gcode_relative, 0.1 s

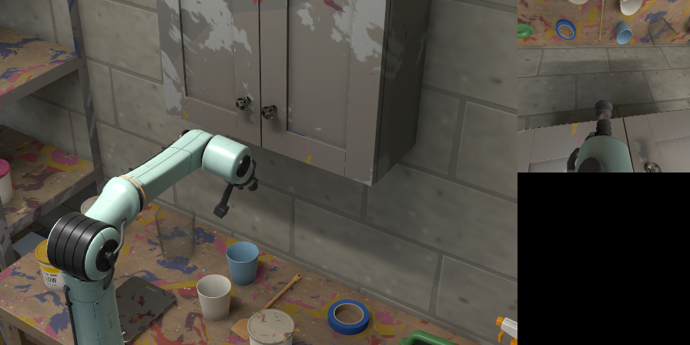R 746 -66 1412, 63 15 -76, -27 96 -3, 40. Camera -450 -933 2448, 68 48 -56, 57 -82 -2

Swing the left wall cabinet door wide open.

G91 G1 X7.8 Y5.0 Z2.8 A1.3 B-3.4 C1.1 S40.0
